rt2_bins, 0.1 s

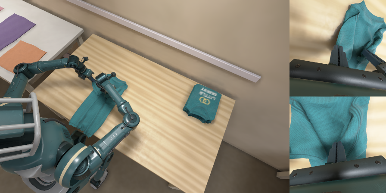R 508 -16 841, 15 7 -99, 10 -99 -5, 2. L 515 122 867, 16 -27 -95, 3 -96 28, 2. Base. Camera 125 -480 1844, 42 20 -89, 49 -87 3

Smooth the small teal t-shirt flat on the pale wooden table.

0 129 133 130 133 128 128 255 131 131 136 118 127 127 255 128 128 128
